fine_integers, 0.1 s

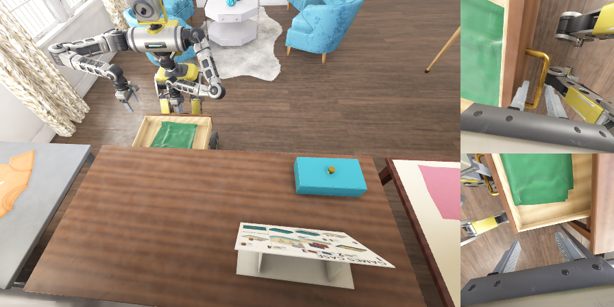R 343 -142 909, 0 0 -100, 100 -2 0, 70. L 205 53 732, 14 0 -99, -99 2 -14, 34. Base. Camera 1187 513 1674, -57 -9 -82, -7 100 -6
34319,-14221,90942,-22383,-22020,-46,7044,20469,5256,73212,-21246,21639,-1479,3356,0,0,0

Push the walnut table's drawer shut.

34323,-14218,90941,-22384,-22020,-46,7044,20299,5292,71349,-21257,21644,-1482,3356,-18,0,1
